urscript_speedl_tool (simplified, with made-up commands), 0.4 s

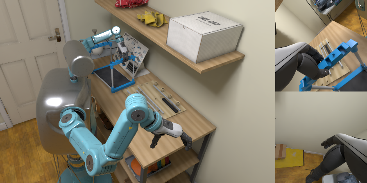R 135 609 472, 9 100 0, 100 -9 -2, 96, tips 15 -12 123, 21 106 124, 4 106 125. L -82 842 1459, 2 100 1, -59 0 81, 18, tips 15 -27 124, 21 -61 125, 3 -61 125. Base. Camera 1122, 2 62 78, 100 -4 0

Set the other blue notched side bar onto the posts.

right: speedl(in_tool([0.000, 0.000, 0.000, 0.00, 0.00, 0.00]), a=5)
right: rq_move(0)
right: set_thumb([0.000, 0.000, 0.000])
right: set_index([0.000, 0.000, 0.000])
right: set_middle([0.000, 0.000, 0.000])
left: speedl(in_tool([0.000, 0.000, 0.027, 0.00, 0.00, 0.00]), a=5)
left: rq_move(245)
left: set_thumb([0.000, 0.000, 0.000])
left: set_index([0.000, 0.000, 0.000])
left: set_middle([0.000, 0.000, 0.000])
set_base([0.000, 0.000, 0.000])
